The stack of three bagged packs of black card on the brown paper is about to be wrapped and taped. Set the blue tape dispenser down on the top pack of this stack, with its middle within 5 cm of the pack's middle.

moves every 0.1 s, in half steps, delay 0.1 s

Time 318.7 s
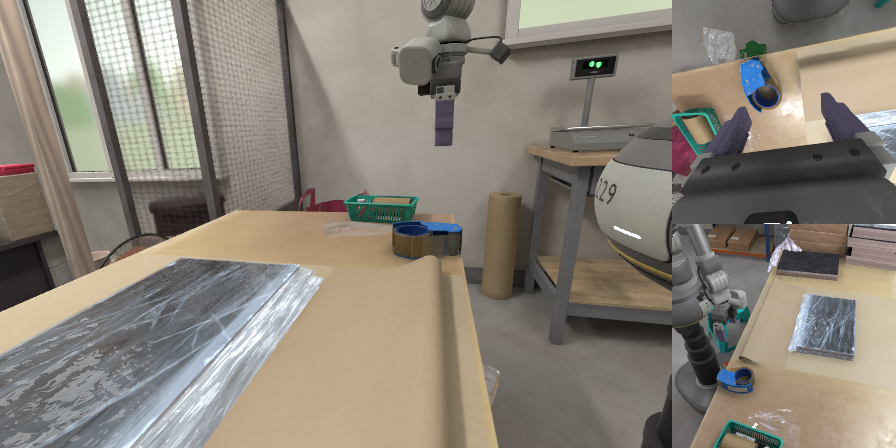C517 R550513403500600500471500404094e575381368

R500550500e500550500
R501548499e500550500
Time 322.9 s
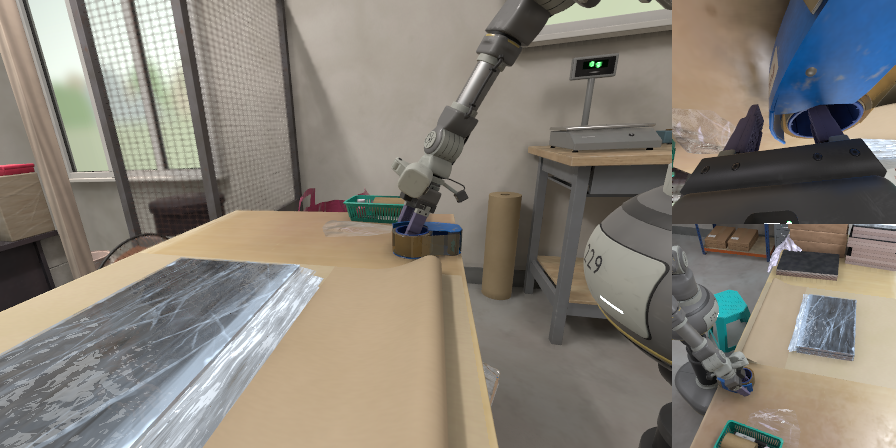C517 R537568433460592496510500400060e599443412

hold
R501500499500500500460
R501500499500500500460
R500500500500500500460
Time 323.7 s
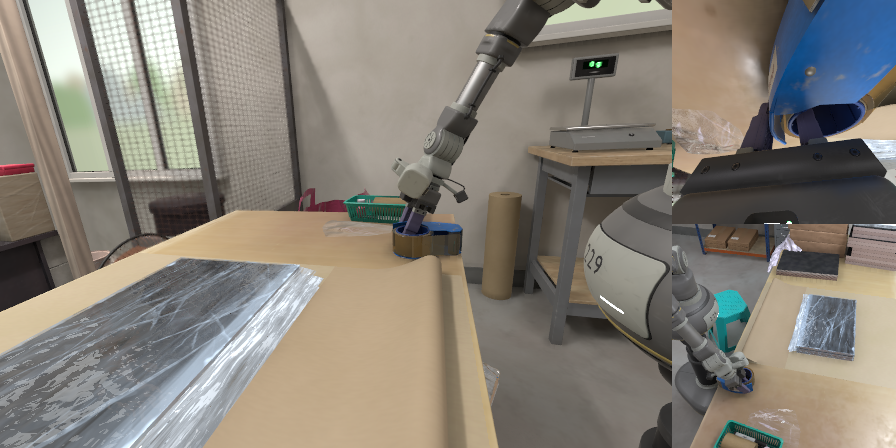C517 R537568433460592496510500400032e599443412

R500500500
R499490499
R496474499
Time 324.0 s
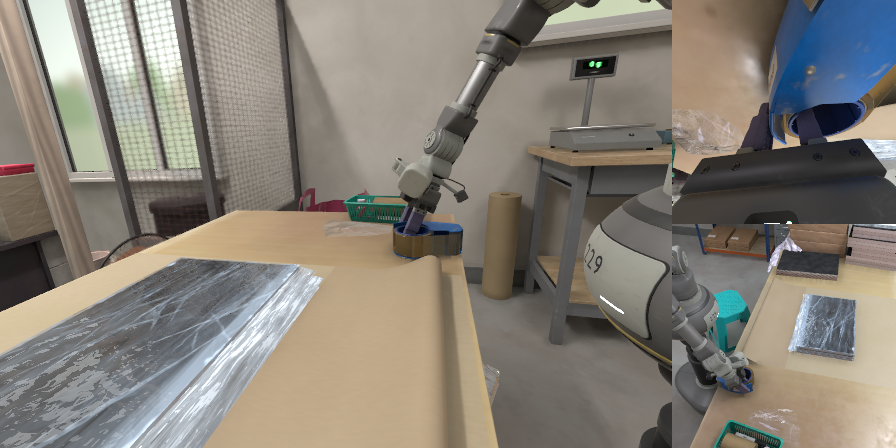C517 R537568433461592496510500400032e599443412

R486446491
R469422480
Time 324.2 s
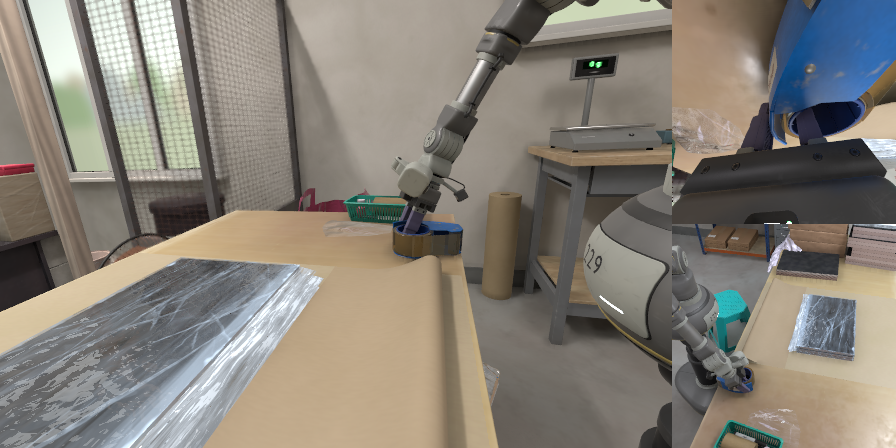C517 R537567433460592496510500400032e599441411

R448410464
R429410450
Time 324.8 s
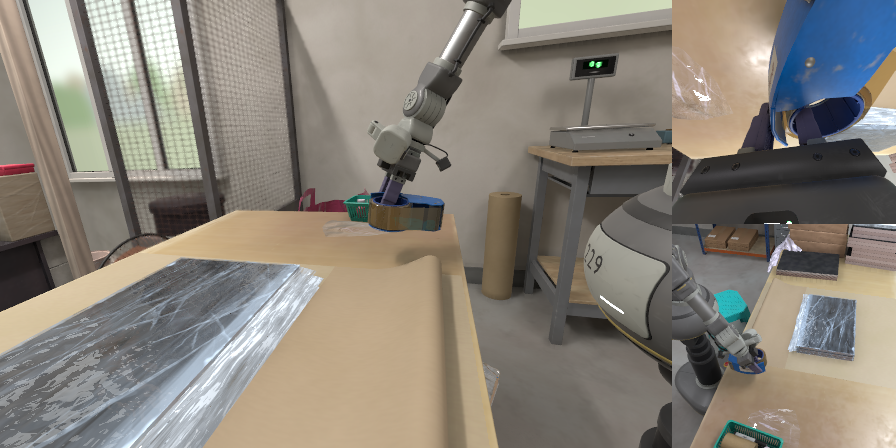C517 R520546422460592496509500400031e588424400

R393464428
R393468428501498499500
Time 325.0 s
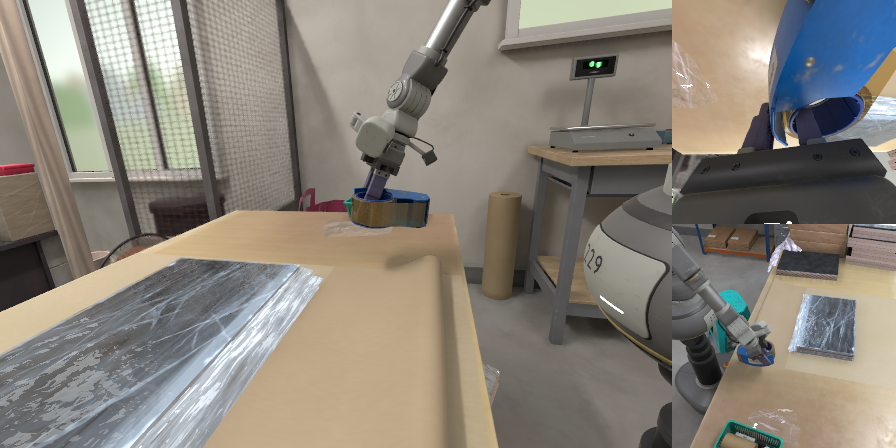C517 R511542415460592496510500400031e581421395

R393474428
R392478426
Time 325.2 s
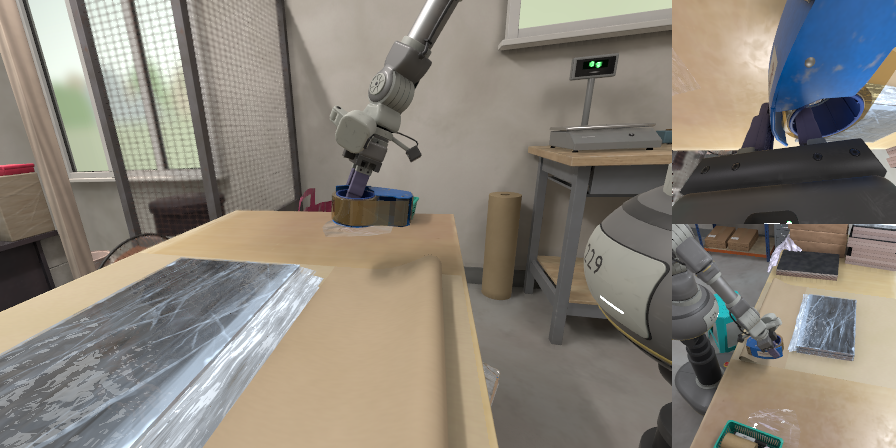C517 R501539409460592496510500400031e573420390

R391482425499500499500
R391486425
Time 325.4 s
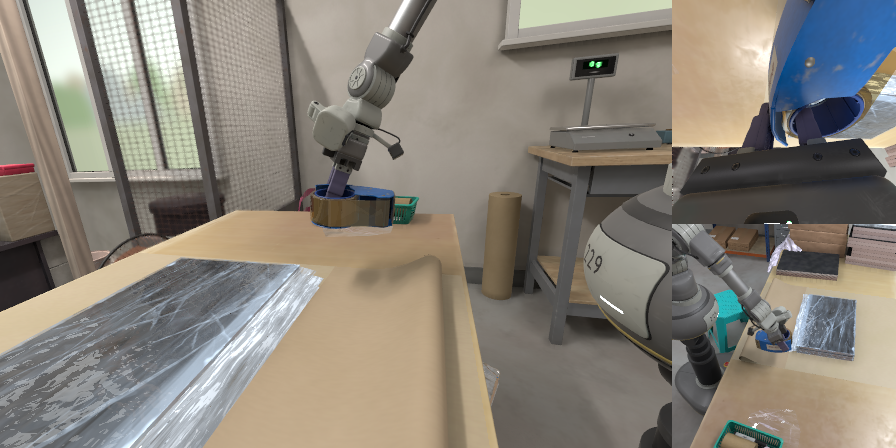C517 R491537402461592496510500401031e566419384

R391488425e418514427
R391490425e420520424
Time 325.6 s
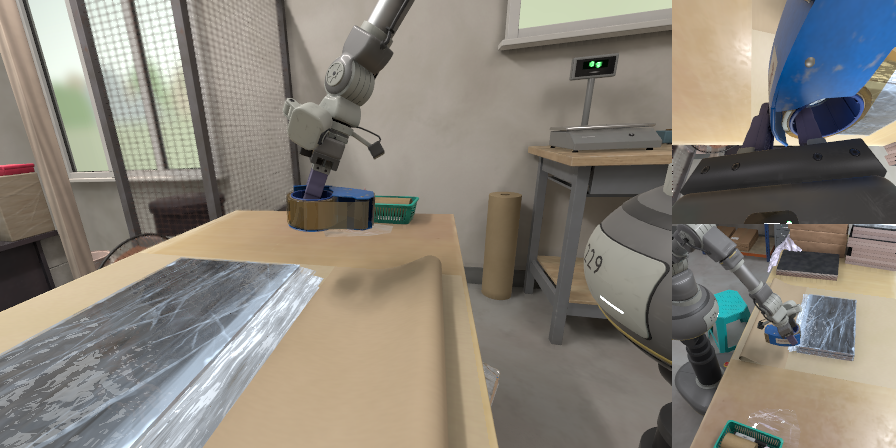C517 R481536396461592496510500401031e558420378

R391494425e423528427
R392498426e427536431
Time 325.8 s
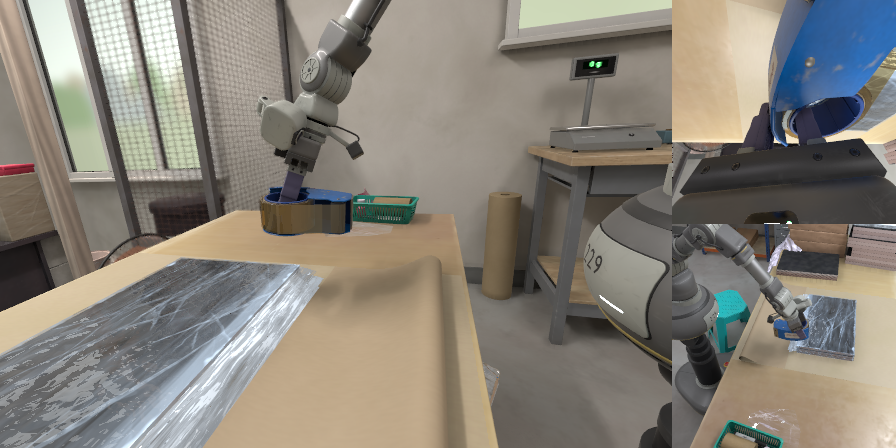C517 R471535389461592495510499401031e551422371

R392500426e430544434
R391504425e434552435
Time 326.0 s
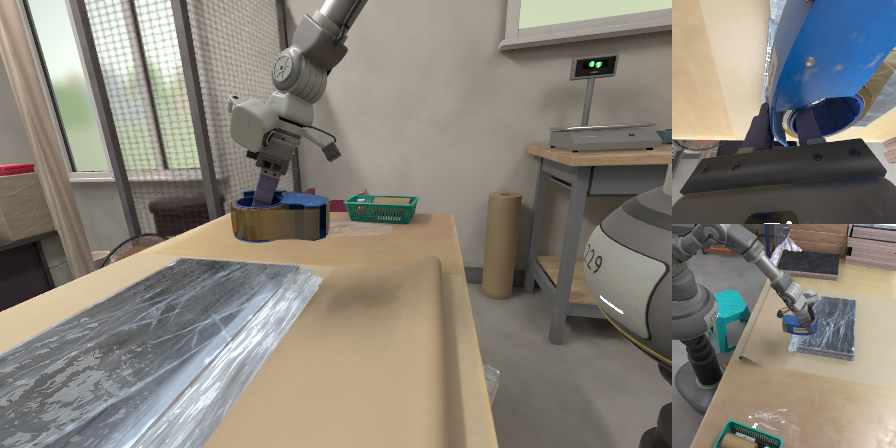C517 R461535382462592495510499401031e544425365

R391508425e434564438
R391512428e437574438
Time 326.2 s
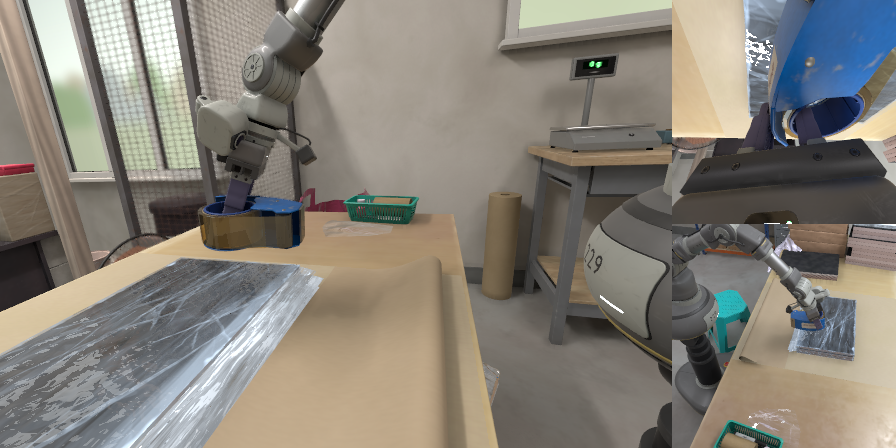C517 R451536375462592495510499401031e538430359

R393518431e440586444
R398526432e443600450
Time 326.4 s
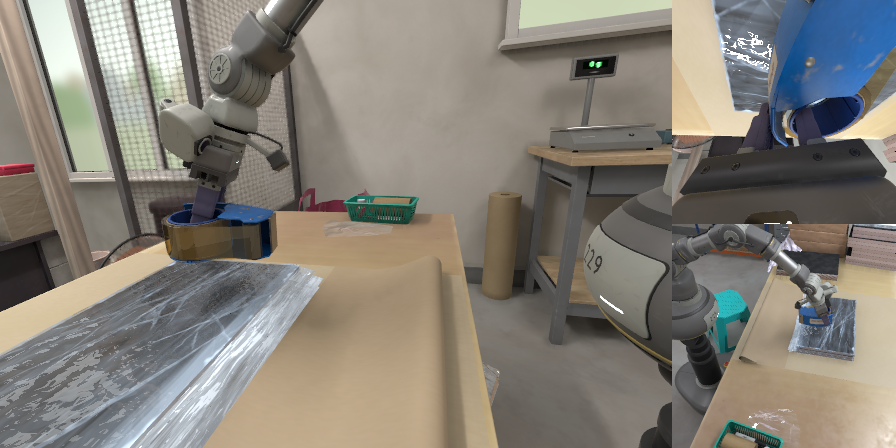C517 R441537369462592495510499401031e532436353

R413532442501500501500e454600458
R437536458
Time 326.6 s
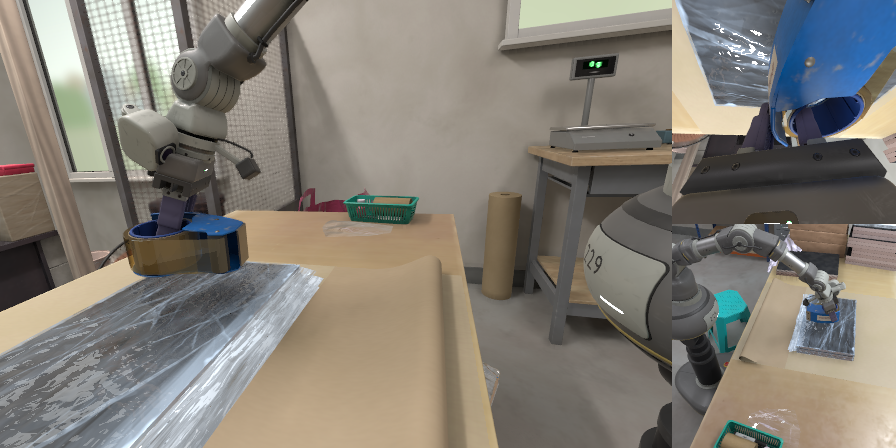C517 R432539362462592495510499401031e527445348

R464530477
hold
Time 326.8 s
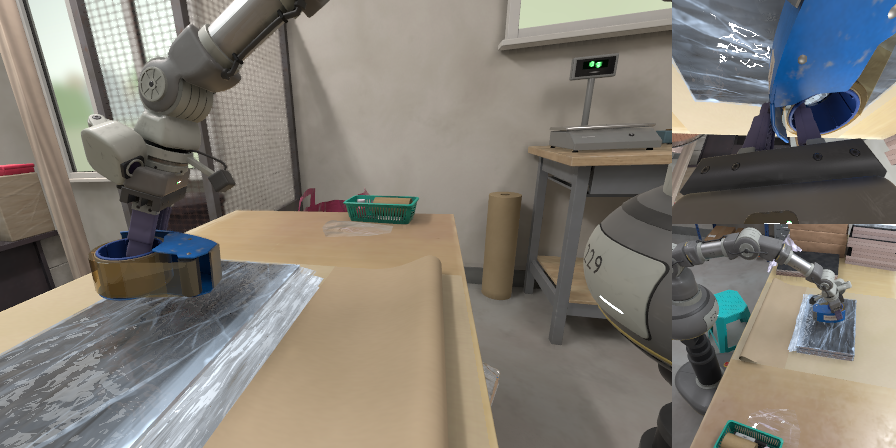C517 R425542357462592496510500401025e523453345

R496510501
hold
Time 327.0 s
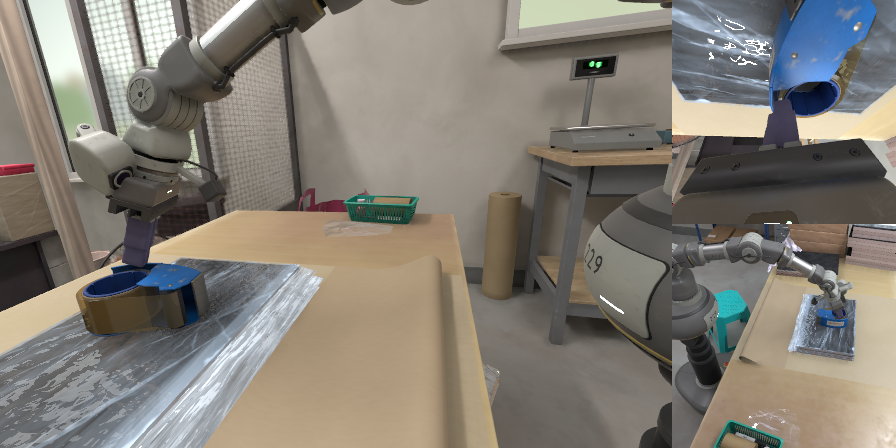C517 R423544356462592496510500401000e522458344

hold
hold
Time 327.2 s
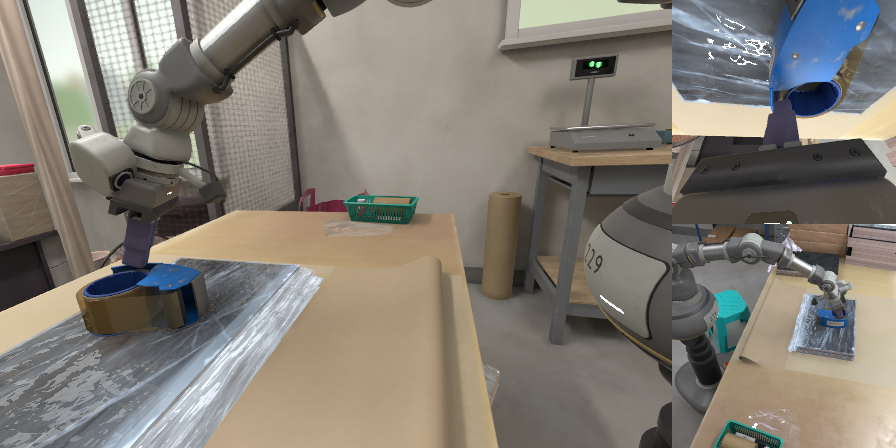C517 R423545356461592496510500401000e522458344

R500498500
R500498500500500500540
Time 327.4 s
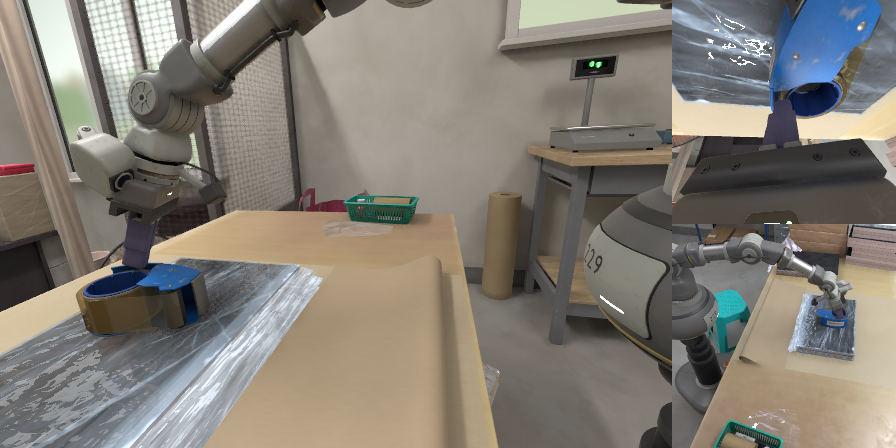C517 R423545356461592496510500401000e522458344

R500500500500500500540
R501500499500500500540
R501500499500500500540
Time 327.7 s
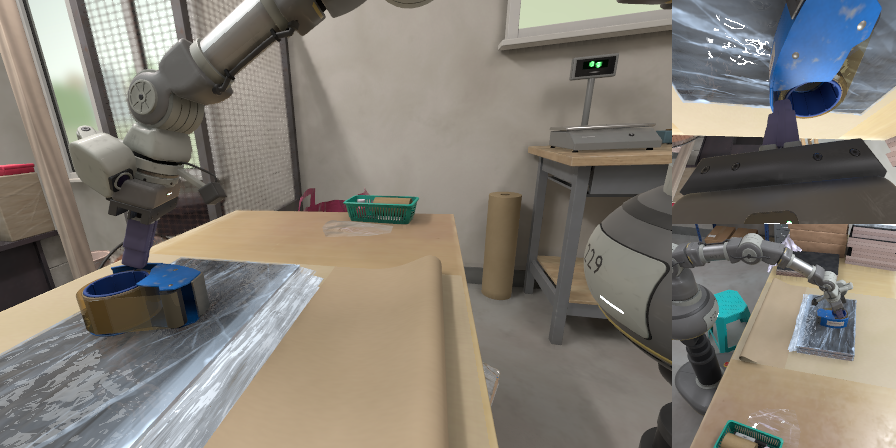C517 R423545356461592496510500401000e522458344

R500498500500500500540
R501498501500500500533
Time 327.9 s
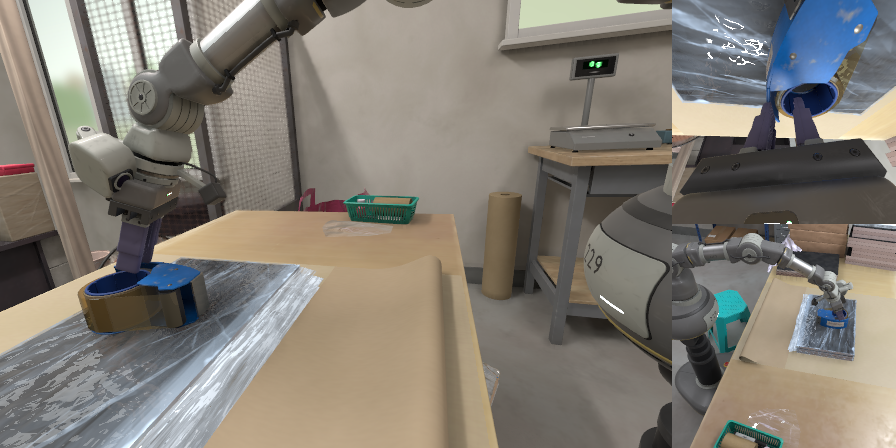C517 R423545356461592496510500401038e522458344

hold
hold
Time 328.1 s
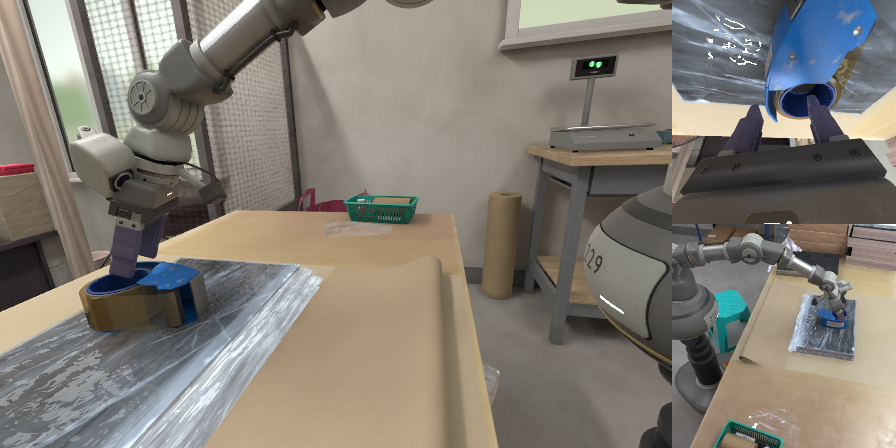C517 R423545356461592496510500401060e522458344

R500500500
R501504501500498506500
R504512504498498513500
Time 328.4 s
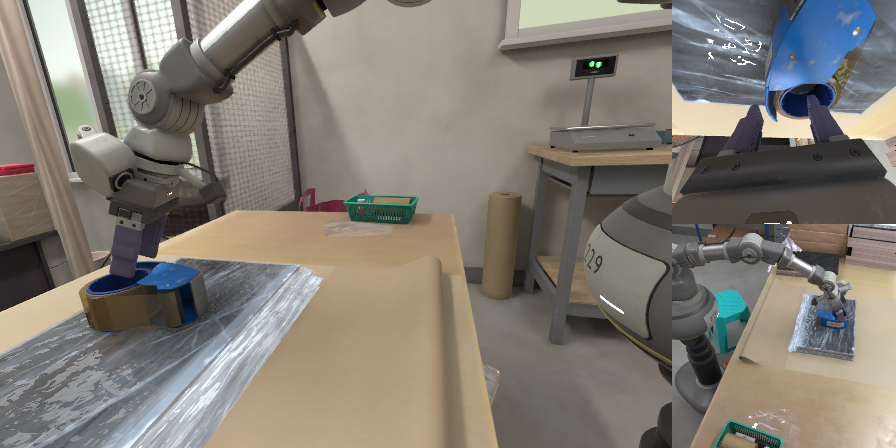C517 R423545356461592496510500401060e522458344

R500520503498498516500
R492526500498498513500
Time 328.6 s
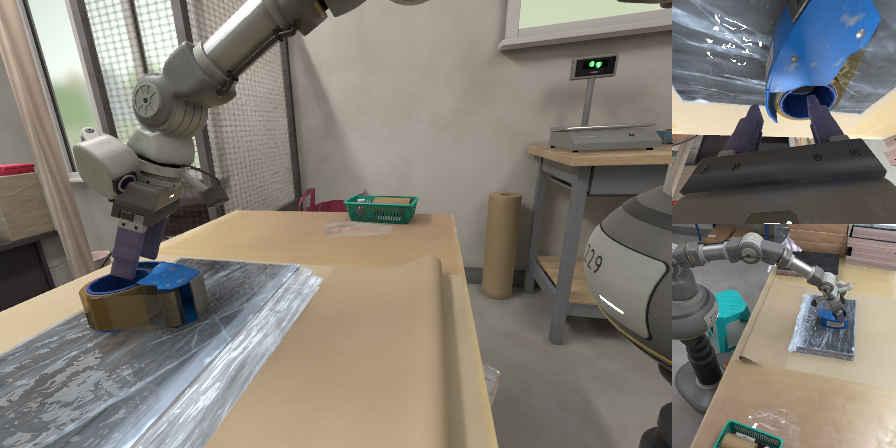C517 R423546356459591496511500401060e523456345

R483532497498498507500
R482534498
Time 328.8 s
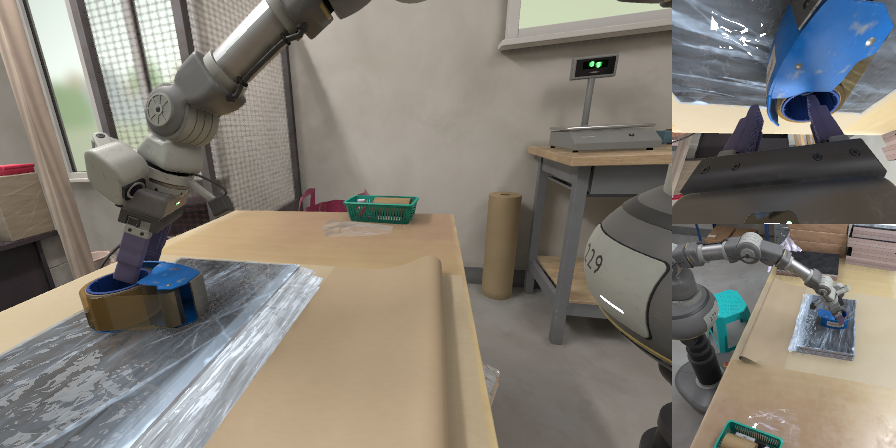C517 R423548357455589495512500401060e523456346

R483532500
R484528498
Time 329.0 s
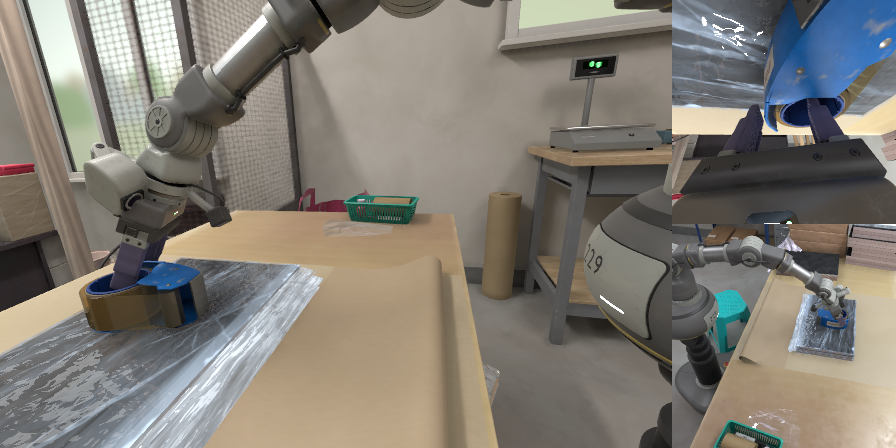C517 R421551356454588494512500401060e522461347

R490518498
R496510499
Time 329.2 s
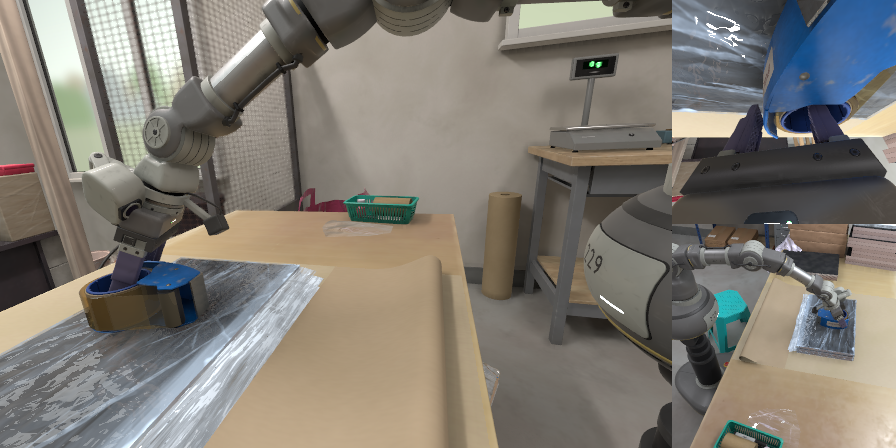C517 R419554356454588494512500401060e521465346

hold
hold
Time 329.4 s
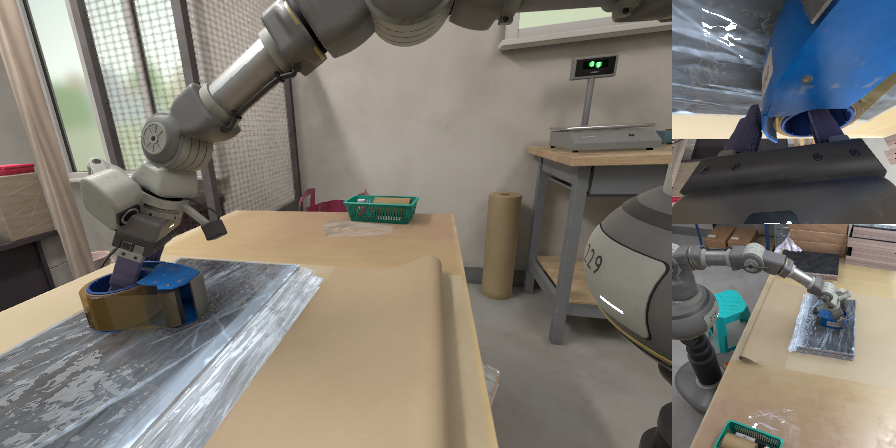C517 R419555356454588494512500401060e521467346

hold
R500498500500500500460
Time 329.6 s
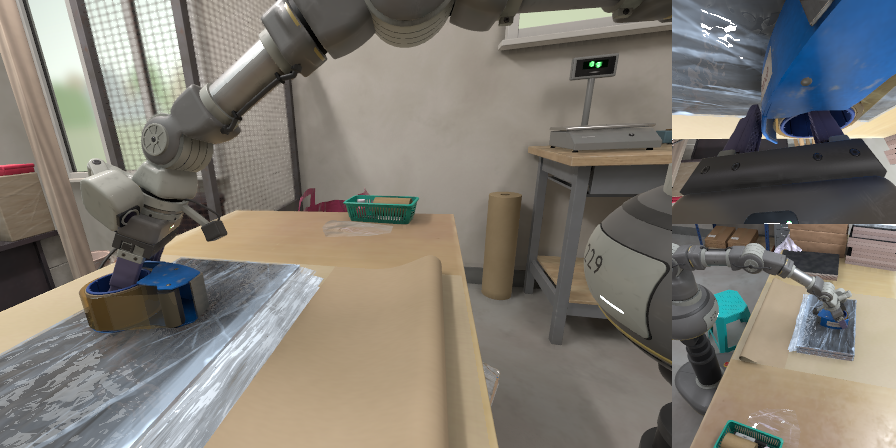C517 R419555356454588494512500401060e521467346

R500498500500500500460
R500498500500500500460
R501498499500500500460
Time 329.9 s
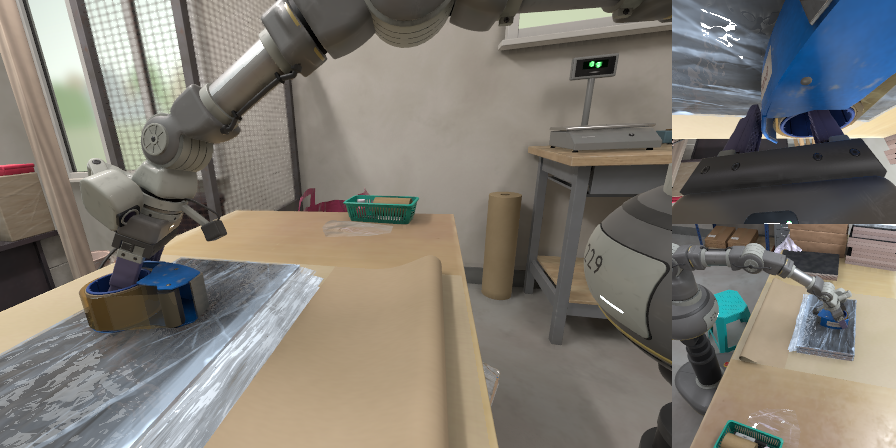C517 R419555356454588494512500401052e521467346

R501500499500500500490
R500500500501500501490
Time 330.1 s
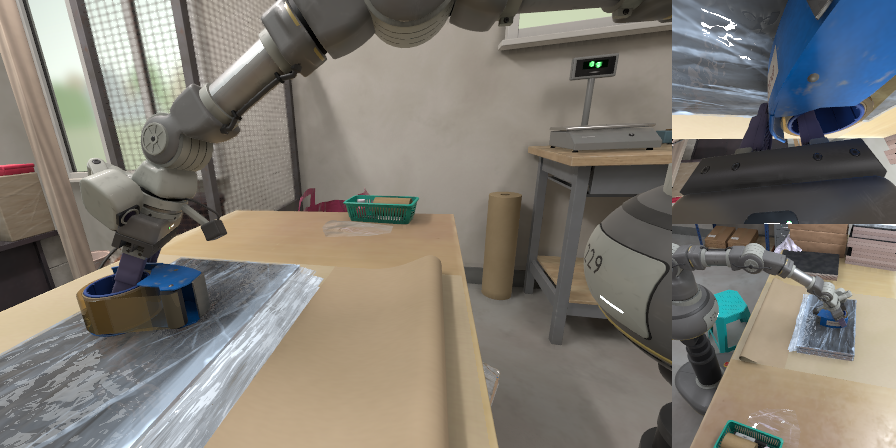C517 R419555356454589494512500401034e521467346

R500500500501500501490
R501490501
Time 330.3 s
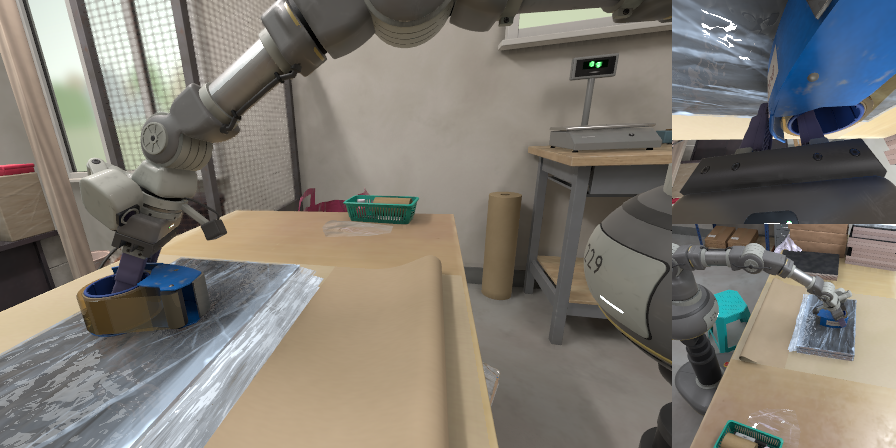C517 R419555356454589494512499401034e521467346

R504476499
R513474496501500499500
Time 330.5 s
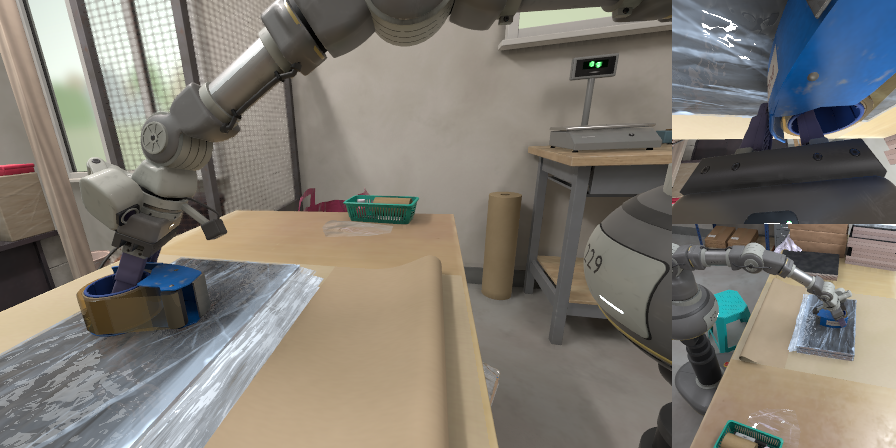C517 R419555356454589494512500401034e521467346

R521484493
R521494493
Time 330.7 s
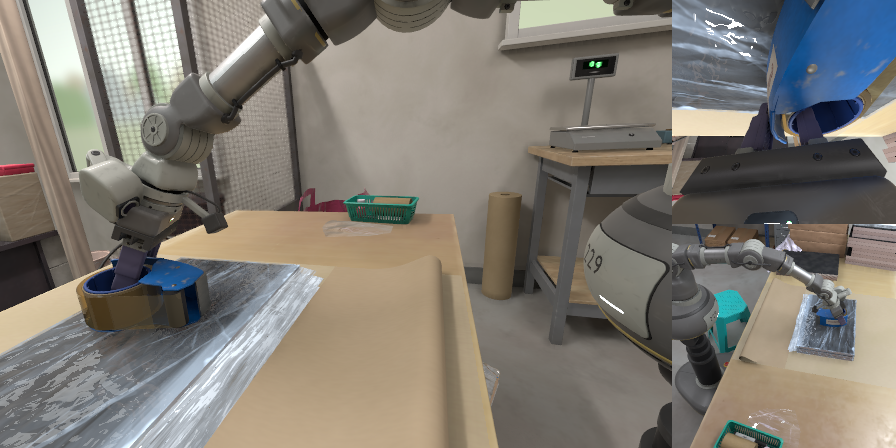C517 R420552356454589495512500401032e522463346

R513496496
hold
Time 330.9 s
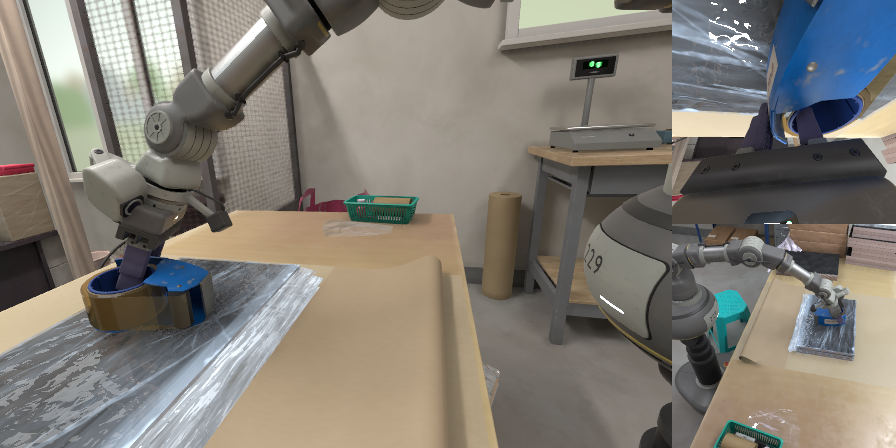C517 R422552355454589495512500401032e522460346

R503498500499500499500
hold
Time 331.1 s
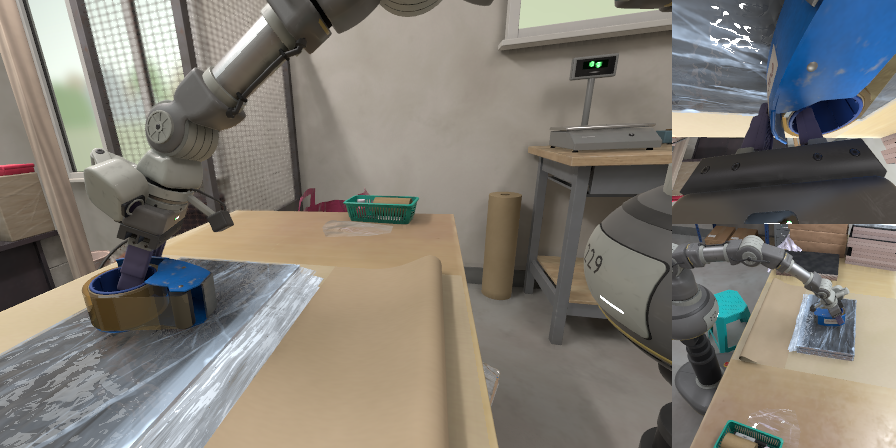C517 R422552355455589495512500401032e522459346

hold
R500496500
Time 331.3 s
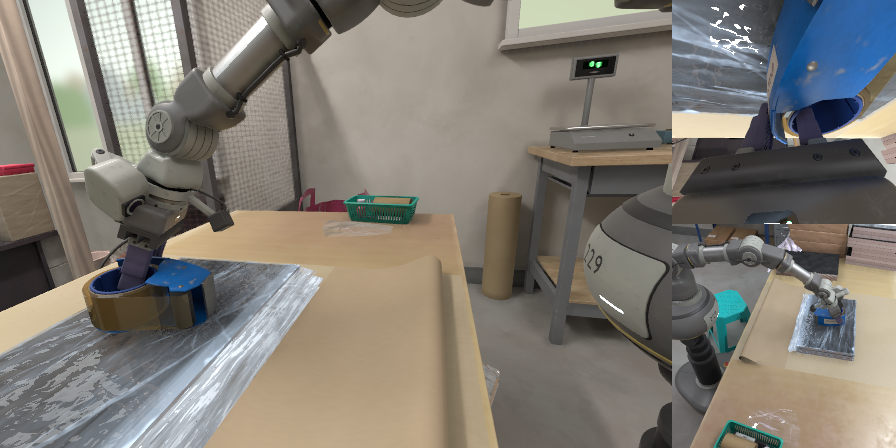C517 R422552355455589494512500401032e522459346

R500496500500500500490
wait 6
R501506499494500491500
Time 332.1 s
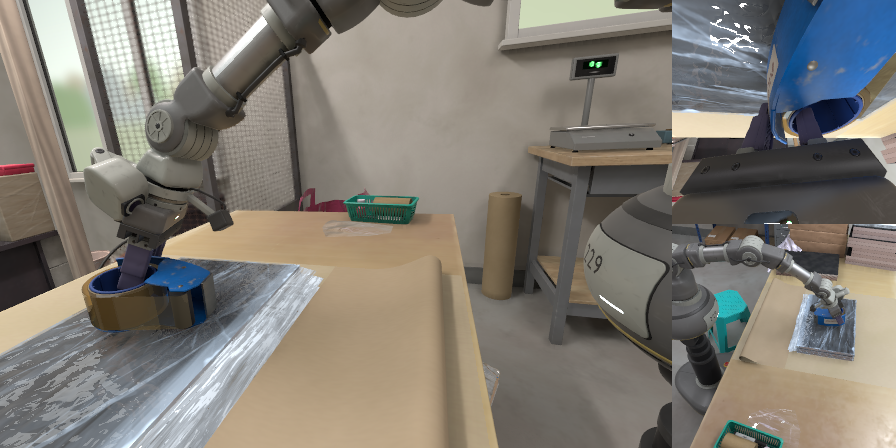C517 R422552355455589494512500401032e522459346

R503512500492500486500
R503518500490500484500
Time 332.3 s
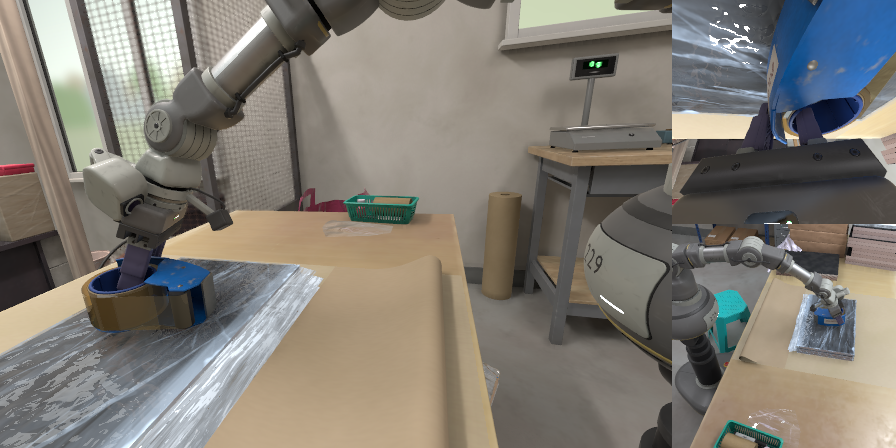C517 R422552355457590493512498401032e522460346

R503516500
hold
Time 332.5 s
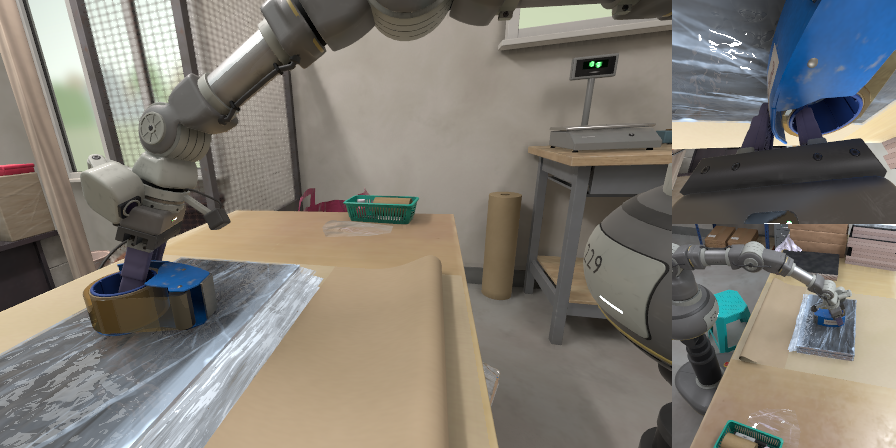C517 R422554355462592490512494401031e521465346

hold
hold
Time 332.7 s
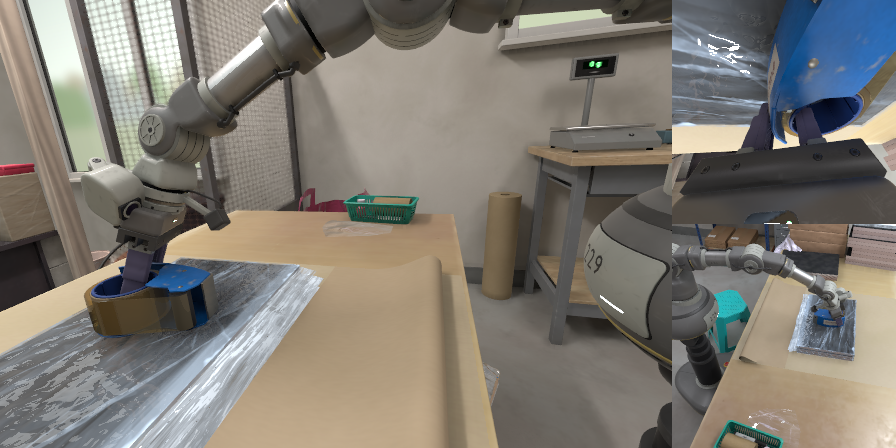C517 R423555355463592489512493401031e521468347

hold
R499502501501500501529
hold
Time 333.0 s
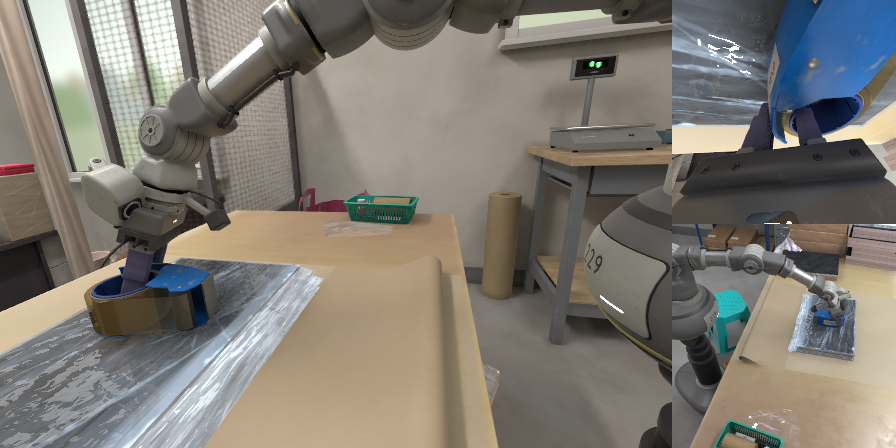C517 R423555355463592489512493401031e521468347

hold
hold
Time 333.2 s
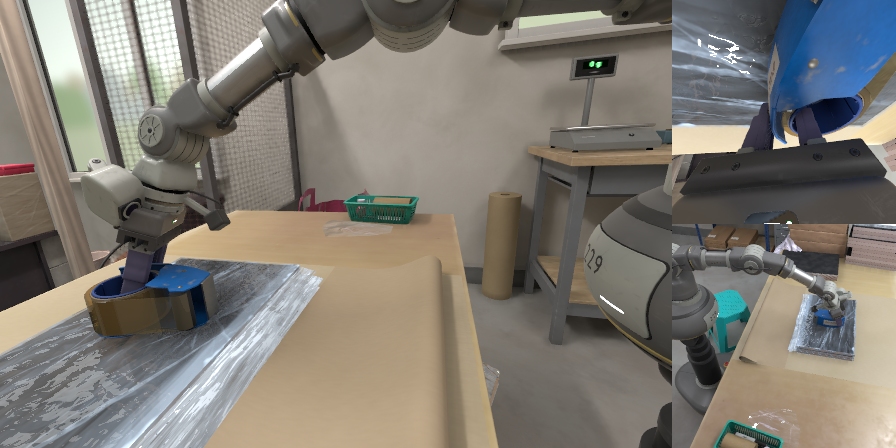C517 R423555355463592489512493401031e521468347

hold
hold
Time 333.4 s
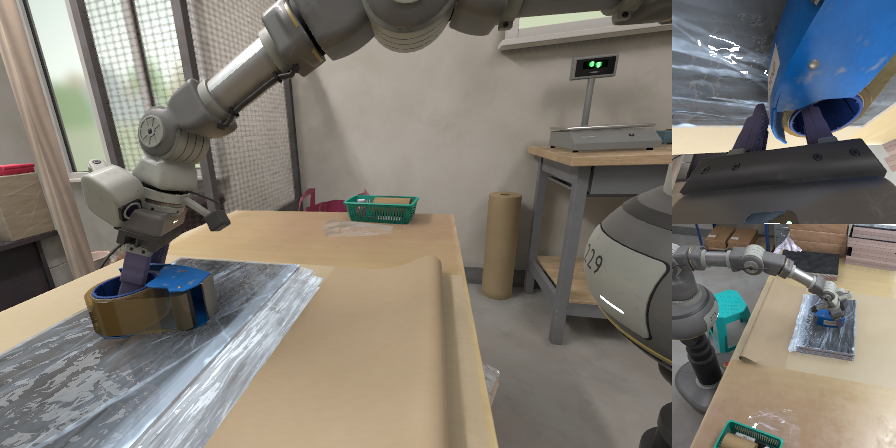C517 R423555355463592490512494401056e521468347

R500496500
R506486500
